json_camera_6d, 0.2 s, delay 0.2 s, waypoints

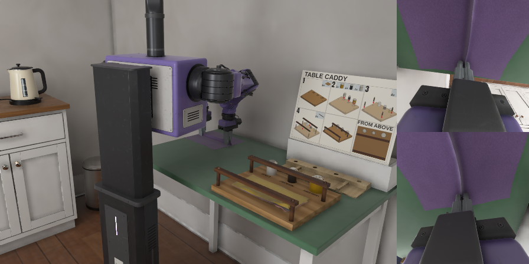R 149 52 1724, -1 96 30, 77 -18 61, 6. L 20 6 1870, -1 95 30, -77 18 -61, 4. Base. Camera 567, 1 -96 -29
{"right": {"position": [0.149, 0.052, 1.724], "rotation": [-0.637, -0.233, 0.735, 0.771, -0.181, 0.611], "gripper": 0.006}, "left": {"position": [0.020, 0.006, 1.870], "rotation": [0.638, 0.236, -0.733, -0.770, 0.184, -0.611], "gripper": 0.004}, "base": [0.000, 0.000, 0.000]}

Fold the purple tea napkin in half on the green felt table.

{"right": {"position": [0.149, 0.056, 1.725], "rotation": [-0.639, -0.231, 0.734, 0.769, -0.180, 0.613], "gripper": 0.008}, "left": {"position": [0.020, 0.009, 1.872], "rotation": [0.643, 0.229, -0.731, -0.766, 0.178, -0.618], "gripper": 0.004}, "base": [0.000, 0.000, 0.000]}
